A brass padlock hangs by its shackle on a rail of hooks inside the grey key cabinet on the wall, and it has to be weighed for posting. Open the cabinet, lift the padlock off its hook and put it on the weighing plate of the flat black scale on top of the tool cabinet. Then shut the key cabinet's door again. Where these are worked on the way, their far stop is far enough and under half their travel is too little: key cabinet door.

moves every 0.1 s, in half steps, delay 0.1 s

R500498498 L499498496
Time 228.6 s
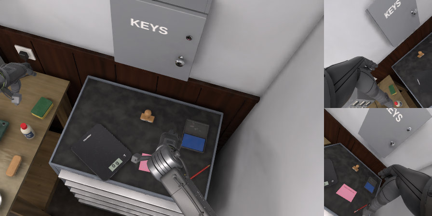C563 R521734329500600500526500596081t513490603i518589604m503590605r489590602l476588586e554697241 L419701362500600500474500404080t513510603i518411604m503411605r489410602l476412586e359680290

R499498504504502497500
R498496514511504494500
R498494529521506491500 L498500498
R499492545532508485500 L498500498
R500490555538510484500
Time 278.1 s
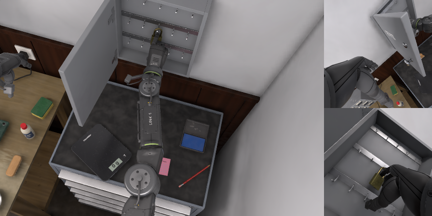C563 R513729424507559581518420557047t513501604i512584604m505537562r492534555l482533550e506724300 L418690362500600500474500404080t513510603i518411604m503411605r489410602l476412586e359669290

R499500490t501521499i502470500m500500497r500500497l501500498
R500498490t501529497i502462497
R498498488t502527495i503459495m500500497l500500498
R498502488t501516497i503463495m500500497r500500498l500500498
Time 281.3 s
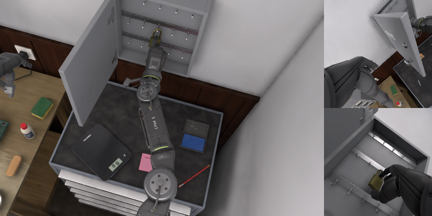C563 R512727421507552585518415550020t513525603i512578605m505538554r491536547l482535543e518725297 L418690362500600500474500404080t513510603i518411604m503411605r489410602l476412586e359669290

Rt500488501m500499508r501498507l501498506
R501498496508500499500t500488501i501494500m500499509r501498508l501498507
R501496496t500491501i501490500r500499507
R502494498i500490499
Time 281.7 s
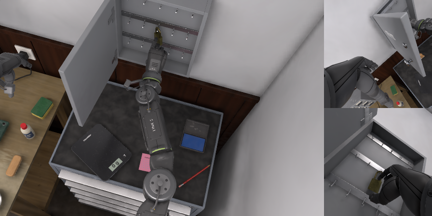C563 R512727421508547588517413546026t513515604i513570606m505536562r492534555l482533549e517727297 L418690362500600500474500404080t513510603i518411604m503411605r489410602l476412586e359669290

R502492498t500508499i500495500m500500499
Rt500501500m500500499
R501492496t500499500i500499500m500501500
Rm500500501
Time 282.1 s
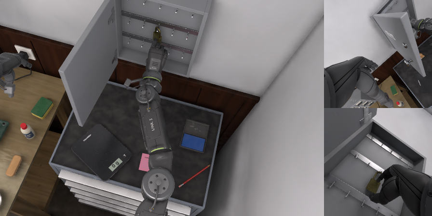C563 R512726422508547588517412545021t513517604i513565606m505537562r491534555l482533550e515727298 L418690362500600500474500404080t513510603i518411604m503411605r489410602l476412586e359669290

hold
hold
hold
hold
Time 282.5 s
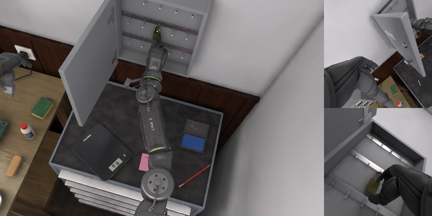C563 R512726422508547588517412545023t513515605i513564605m505536563r491534555l482533550e515727298 L418690362500600500474500404080t513510603i518411604m503411605r489410602l476412586e359669290

hold
hold
hold
hold
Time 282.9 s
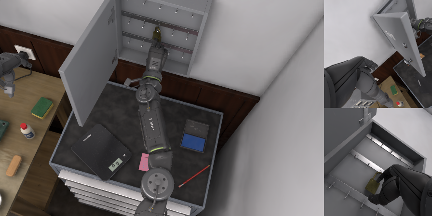C563 R512726422508547588517412545023t513515605i513564605m505536563r491534555l482533550e515727298 L418690362500600500474500404080t513510603i518411604m503411605r489410602l476412586e359669290

hold
R501500494498500500500t500499500i500501500
R499502494496500501500t500493500i500507500
R499504492t500488500i500512500
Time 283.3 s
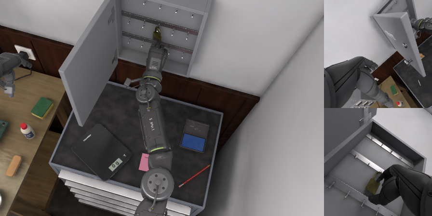C563 R512726422508548588517413546025t513514605i513565605m505536563r491534555l482533550e515727298 L418690362500600500474500404080t513510603i518411604m503411605r489410602l476412586e359669290

R499504490494500501500t500483500i500516500
R499506490494500501500t500482499i500515500
R499506490494500501500t500485498i500514498
R499506490494500501500
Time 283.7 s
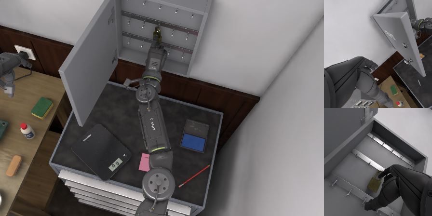C563 R512727422507550586517414548052t513496604i513583605m505536563r491534555l482533550e516726298 L418690362500600500474500404080t513510603i518411604m503411605r489410602l476412586e359669290

R499506490494500501500t500496499
R499506490494500501500i500503499
R499508492494500501500
R499506492494500501500
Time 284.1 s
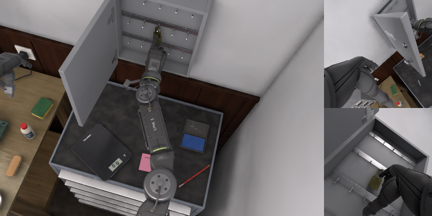C563 R511728421507553585518416551060t513489603i513587605m505536563r491534555l482533550e517726297 L418690362500600500474500404080t513510603i518411604m503411605r489410602l476412586e359669290

R499506490494500501500
R499506490494500499500
R499508490494500499500
R499508490e498490500
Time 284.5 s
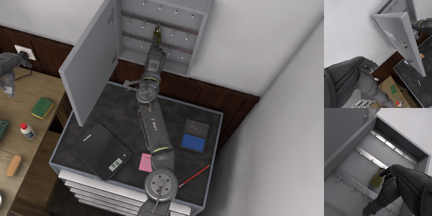C563 R511730420507556583518418554061t512489603i513588604m505536563r491534555l482533550e518725297 L418690362500600500474500404080t513510603i518411604m503411605r489410602l476412586e359669290

R499506492e496496501
R499506492
R499508492
R501506496
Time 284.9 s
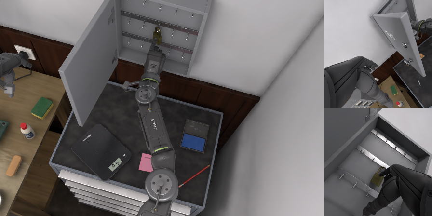C563 R511731420508556582518418555061t512489603i513588604m505536563r491534555l482533550e519724297 L418690362500600500474500404080t513510603i518411604m503411605r489410602l476412586e359669290

R506504501
R509500503
R512500500
R514498498
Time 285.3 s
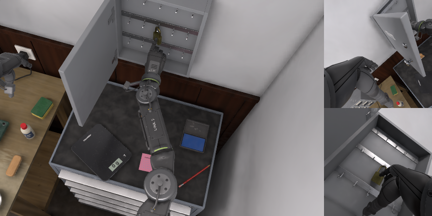C563 R511732420507557582517418555061t513489603i513588604m505536563r491534555l482533550e518725297 L418690362500600500474500404080t513510603i518411604m503411605r489410602l476412586e359669290

R514498496
R514498496
R512498496
R510498497
